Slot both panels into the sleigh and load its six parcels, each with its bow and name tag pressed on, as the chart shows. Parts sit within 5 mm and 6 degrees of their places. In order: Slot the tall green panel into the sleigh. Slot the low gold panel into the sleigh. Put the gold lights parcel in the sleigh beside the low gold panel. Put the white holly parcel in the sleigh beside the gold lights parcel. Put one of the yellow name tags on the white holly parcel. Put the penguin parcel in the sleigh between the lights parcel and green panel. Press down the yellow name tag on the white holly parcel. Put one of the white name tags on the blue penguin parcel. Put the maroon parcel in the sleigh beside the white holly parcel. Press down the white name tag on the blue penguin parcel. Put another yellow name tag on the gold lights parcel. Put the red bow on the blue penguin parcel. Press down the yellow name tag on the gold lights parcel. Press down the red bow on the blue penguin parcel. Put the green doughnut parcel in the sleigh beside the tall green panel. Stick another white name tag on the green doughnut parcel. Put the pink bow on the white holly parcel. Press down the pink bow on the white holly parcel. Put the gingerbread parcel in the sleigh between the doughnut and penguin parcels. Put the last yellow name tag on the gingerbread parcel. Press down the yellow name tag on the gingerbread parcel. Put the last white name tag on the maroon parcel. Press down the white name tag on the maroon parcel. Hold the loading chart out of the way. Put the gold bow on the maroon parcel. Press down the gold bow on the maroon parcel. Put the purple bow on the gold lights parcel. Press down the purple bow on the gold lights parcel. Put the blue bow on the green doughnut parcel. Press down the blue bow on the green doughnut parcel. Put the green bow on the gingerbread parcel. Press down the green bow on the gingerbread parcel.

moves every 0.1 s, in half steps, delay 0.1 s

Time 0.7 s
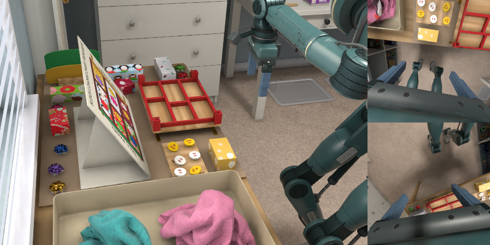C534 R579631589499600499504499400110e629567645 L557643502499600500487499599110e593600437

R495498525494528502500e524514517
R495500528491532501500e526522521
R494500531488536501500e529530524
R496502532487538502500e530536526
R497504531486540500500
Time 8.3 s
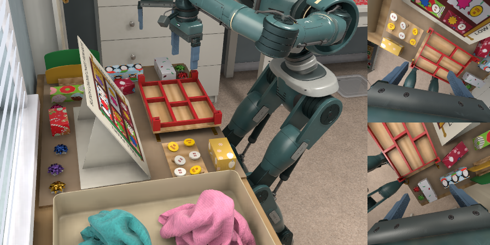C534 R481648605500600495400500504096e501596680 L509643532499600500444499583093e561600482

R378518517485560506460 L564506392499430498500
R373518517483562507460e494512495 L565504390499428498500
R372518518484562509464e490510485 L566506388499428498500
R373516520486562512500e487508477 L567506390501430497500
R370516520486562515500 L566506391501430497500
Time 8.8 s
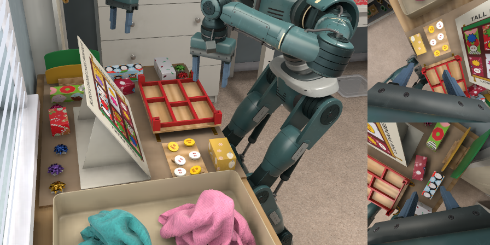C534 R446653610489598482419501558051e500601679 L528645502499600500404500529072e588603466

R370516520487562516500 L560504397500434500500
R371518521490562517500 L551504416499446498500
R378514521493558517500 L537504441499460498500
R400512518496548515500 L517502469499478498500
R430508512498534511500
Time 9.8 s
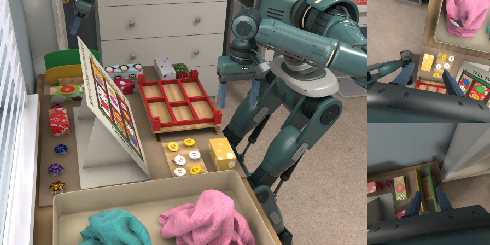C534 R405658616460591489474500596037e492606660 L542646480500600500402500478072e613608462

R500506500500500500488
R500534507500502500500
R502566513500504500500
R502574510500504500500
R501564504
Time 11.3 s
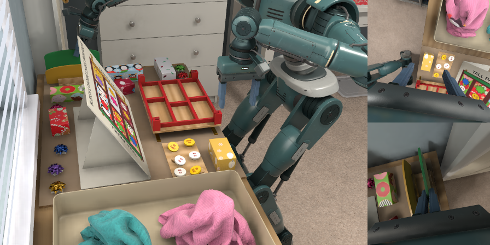C534 R405682618460591490476500597006e492617659 L542646480500600500402500478072e613608462

hold
R500494500
R500468500
R500438500
R504418502e504452512
R512410504e508450521
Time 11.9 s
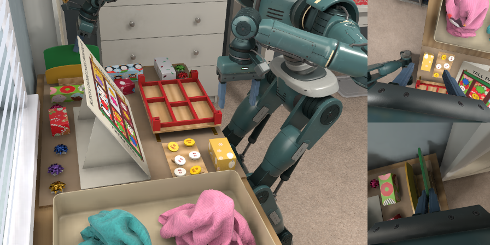C534 R405675618460591490476500597005e492614660 L542646480500600500402500478072e613608462

R543432516e520460557 Le502494499
R577462530
R600484533499500498500
R614494523
R615498491501498497500
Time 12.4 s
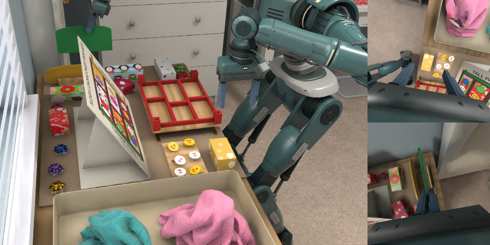C534 R421660624460591490476500597005e499604679 L542646480500600500402500478072e613607462

R615500459501498497500
R605500434
R598498420e490484482
R594498408e479478463
R589496404e471478444
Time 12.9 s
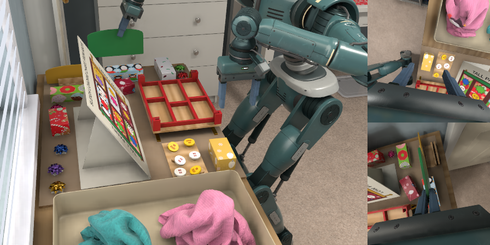C534 R451659613460591490476500597005e504602686 L542646480500600500402500478072e613607462

R584496403e467480428
R580496401499498498500e469480420
R579498396e469480407
R575496397e474482396
R575496397e481484389
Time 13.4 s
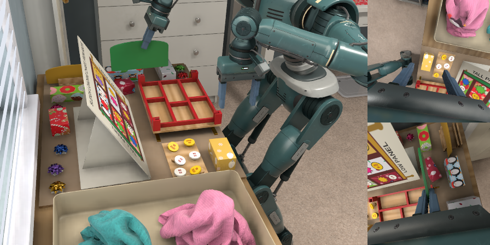C534 R474658586460591490475500597005e496596666 L542646480500600500402500478072e613607462

R575498397e490488383
R572498397e500488384
R572498397
R572498397500498500500
R574502395
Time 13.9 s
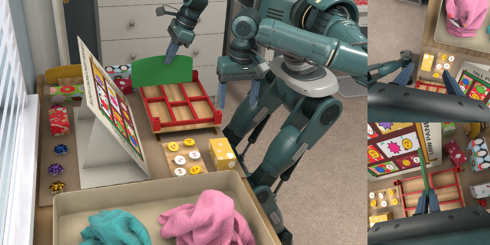C534 R495657557461591490475500597005e495592633 L542646480500600500402500478072e613607462

R572506397
R568512402
R552518425
R533520450
R516514474
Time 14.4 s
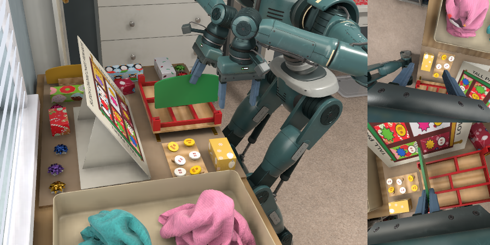C534 R515660531461591490475499597005e505595603 L542646480500600500402500478072e613607462

hold
hold
hold
R487496492501502494500
R478494486503504491500
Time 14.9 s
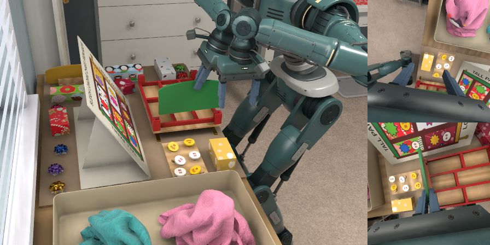C534 R517662528461591489474500597005e507597600 L542646480500600500402500478072e613607462

R483500490502502492500
R493508497
R497512499
R500514500
R497514499
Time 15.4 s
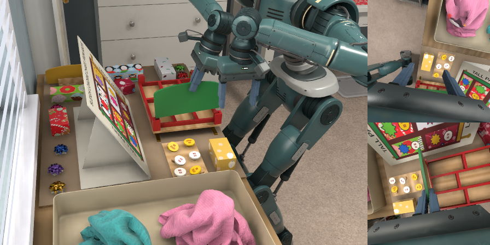C534 R513663526466594491476500597005e506599600 L542646480500600500402500478072e613607462

R494512499
R497516499499500503500
R500524500498500508500
R501532502498500508500
R504534502497500507500
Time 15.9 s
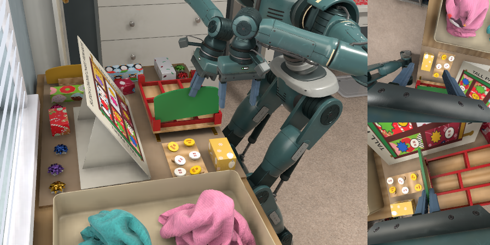C534 R514667525464593491476500597005e507601599 L542646480500600500402500478072e613607462

R501530502499500506500
R501522502
R500516500
R500512500
R500506500
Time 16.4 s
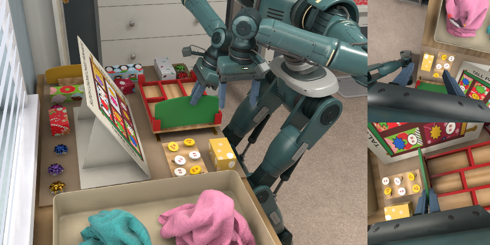C534 R514674526461591490476500597005e507604598 L542646480500600500402500478072e613607462

hold
hold
hold
R500500500500500500500
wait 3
R500500500500500500514
hold
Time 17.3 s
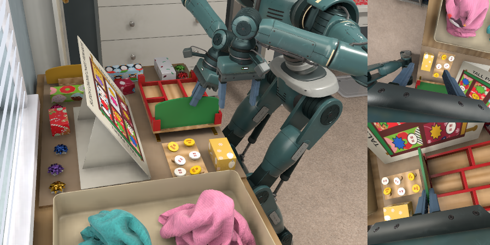C534 R514675526460591490476500597005e507604597 L542646480500600500402500478072e613607462

hold
hold
R500490500
R499462498501500497500
R497436499
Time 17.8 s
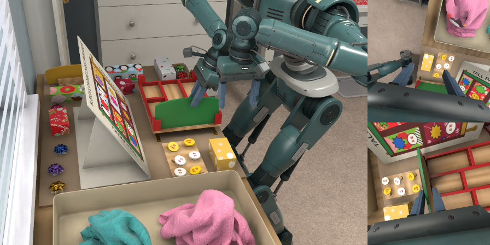C534 R514674526460591490476500597019e507604598 L542646480500600500402500478072e613607462

R495418503500500500500
R485422513500500500518 L501510504
R457446532 L499532516
R430474553 L497558527
R411492569 L494584541
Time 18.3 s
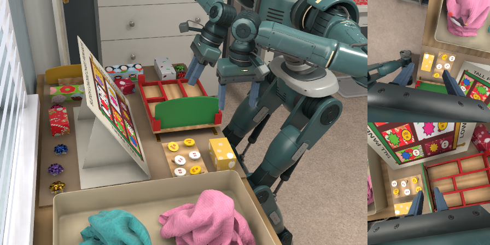C534 R510656529461591490476500597032e505595604 L542650481500600500402500478072e613608462

R404502576 L494598548
R403506577 L494600548
R399508579 L495594545
R401510578 L497570534e477514502
R403512577 L499546523
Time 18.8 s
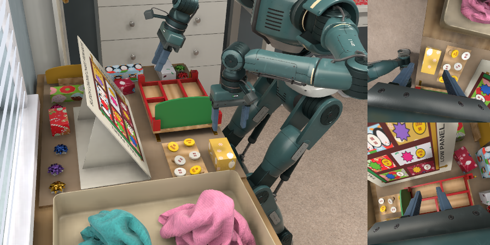C534 R483655549461592490476500597037e494596629 L540675493500600500402500478072e607615461

R403512574 L500520510
R400512577e497510566
R399514579
R403514577
R403516577 L500500500
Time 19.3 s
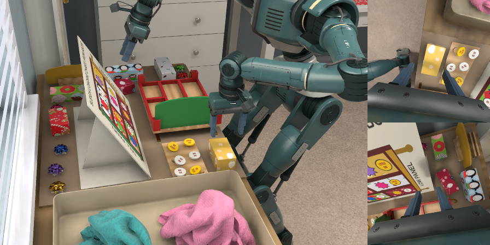C534 R455659571461592490476500597037e492600649 L540681496500600500402500478072e605615462

R400514577499500503500
R400516577
R402516576
R404514576
R411512569
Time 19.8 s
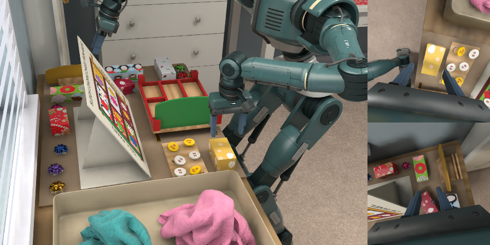C534 R427664592461592490476500597037e492606658 L540681496500600500402500478072e605615462

R432512552
R455508534
R479502515
hold
hold
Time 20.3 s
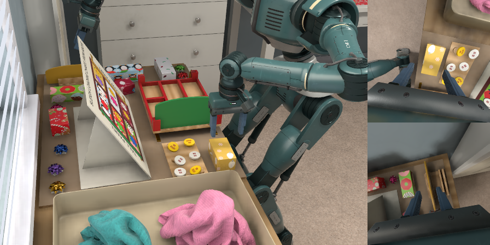C534 R411666605461592490475500597037e491610656 L540681496500600500402500478072e605615462

hold
hold
R498534497501500502488
R496566498
R496574501
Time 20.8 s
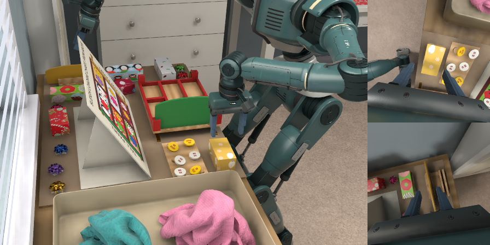C534 R410669604460591490476500597035e491612655 L540681496500600500402500478072e605615462

R497564499
R500552500
R500544500
R500532500
R500524500
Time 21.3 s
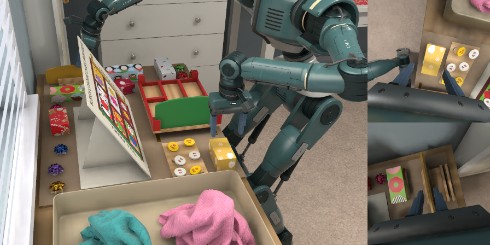C534 R410686604461591490475500597025e491620652 L540681496500600500402500478072e605615462

R500514500
R500508500500502500474
hold
hold
hold
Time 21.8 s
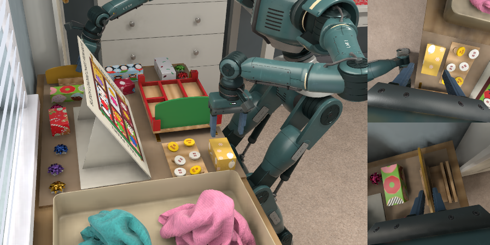C534 R410690604460591491476500597016e491622651 L540681496500600500402500478072e605615462

hold
hold
R500494500
R500468500e500474507
R500438500
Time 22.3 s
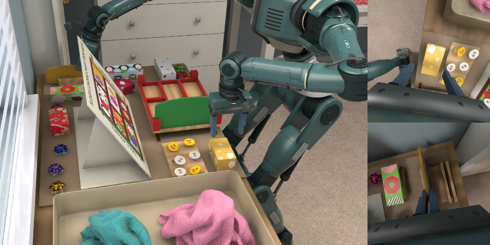C534 R410690604460591491476500597005e491622652 L540681496500600500402500478072e605615462

R503414501
R512408504
R542432515
R574464522
R604488513499500498500
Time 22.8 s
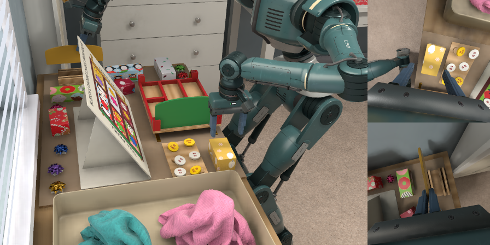C534 R414669605460591491476499597005e492610660 L540681496500600500402500478072e605616462

R624500497
R630506483
R628506477
R628506474499498496500e512490521
R629506472
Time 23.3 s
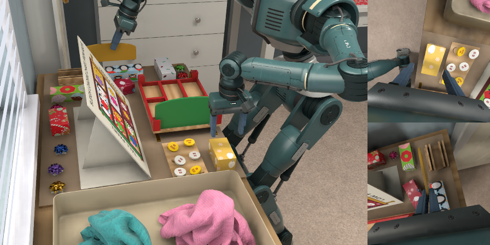C534 R446668605459591491476500597005e499606678 L540681496500600500402500478072e605616462

R630506470501500497500
R626506471
R626506468
R622506469e481492455
R599506475
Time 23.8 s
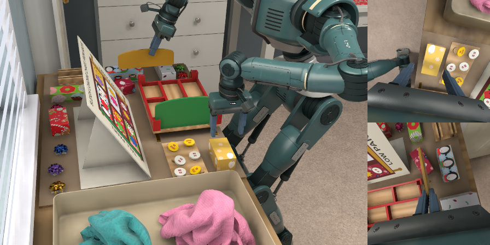C534 R481669598460591490476500597005e498605677 L540681496500600500402500478072e605616462

R571504483
R538502491
hold
hold
hold
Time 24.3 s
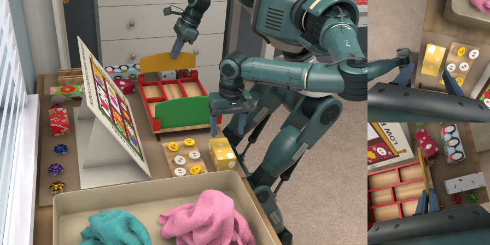C534 R497669594460591490476500597005e495604669 L540681496500600500402500478072e605615462

R499500498504500495500
R496502498505500489500
R497506499
R498510501501500497500
R500512500
